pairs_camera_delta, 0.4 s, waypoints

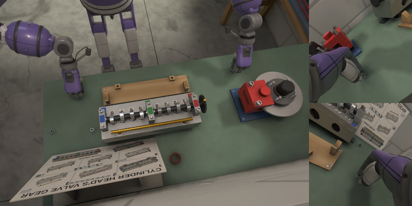R -322 -45 914, -3 36 93, 7 93 -36, 2, tips 15 33 124, 17 56 126, 7 44 67, -10 41 58. L 376 -160 980, -3 36 93, -6 -93 35, 1, tips 15 -34 124, 16 -57 126, 6 -44 66, -10 -41 58. Base. Camera 868, 3 -36 -93

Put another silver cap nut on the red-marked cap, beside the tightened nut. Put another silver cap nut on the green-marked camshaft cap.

R: position x=+45 y=-5 z=-71 rotation rx=+0.2 ry=-4.2 rz=-10.9 grip=-2 thumb thumb_x=+1 thumb_y=+11 thumb_z=-3 index index_x=+1 index_y=-11 index_z=-4 middle middle_x=+0 middle_y=+0 middle_z=-3 ring ring_x=+0 ring_y=+1 ring_z=-1 | L: position x=-33 y=+8 z=-62 rotation rx=-0.1 ry=+1.3 rz=+3.2 grip=-1 thumb thumb_x=+1 thumb_y=-12 thumb_z=-4 index index_x=+2 index_y=+12 index_z=-4 middle middle_x=+0 middle_y=-1 middle_z=-3 ring ring_x=+0 ring_y=-1 ring_z=-2 | base forward=+0 left=+0 turn_left=+0.0
